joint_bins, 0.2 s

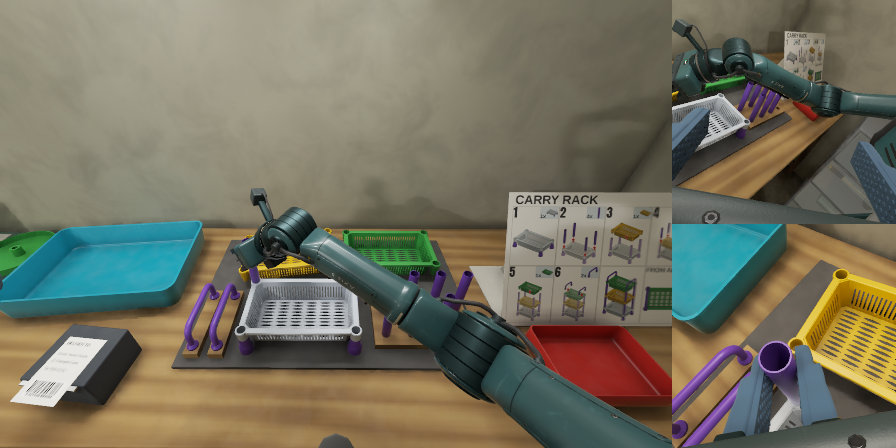R joints 55 -7 -58 69 -146 56 11, 574 187 944, 50 58 -65, 76 -65 0, 19. L joints -13 40 72 142 -48 89 -6, 236 273 1182, 49 -83 -25, -81 -55 22, 110. Torso joints 408. Base. Head 0 36. Camera 116 0 1352, 81 0 -59, 0 -100 0

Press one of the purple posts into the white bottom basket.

128 128 129 130 129 128 128 97 128 128 129 128 128 128 128 255 128 128 128 128 128 128
